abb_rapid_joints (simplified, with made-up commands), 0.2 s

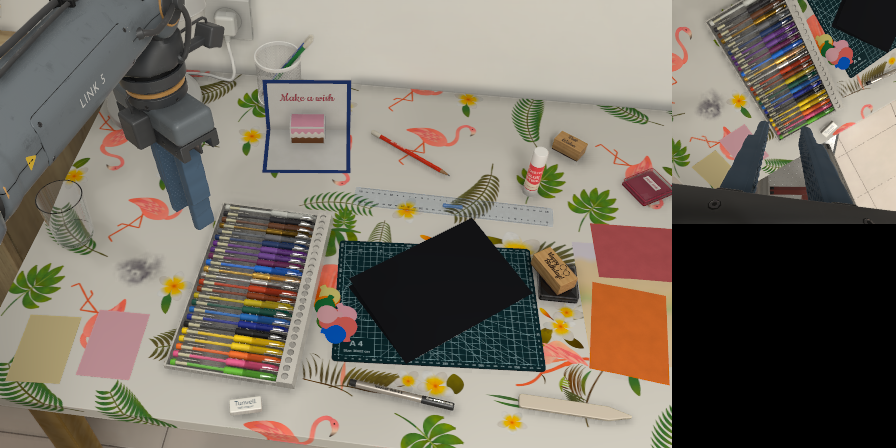R joints -30 4 92 -6 89 33, 539 213 973, -2 -13 -99, -3 -99 13, 36. Torso joints 347. Camera 244 -326 1649, 45 45 -77, 70 -71 0
MoveAbsJ [-30.4,3.5,92.0,-5.6,89.3,32.8], v10, fine, tool0;
g_MoveTo 36.3;
Set_torso [347.2];

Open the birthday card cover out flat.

MoveAbsJ [-26.6,5.1,92.9,-9.1,88.7,30.4], v300, fine, tool0;
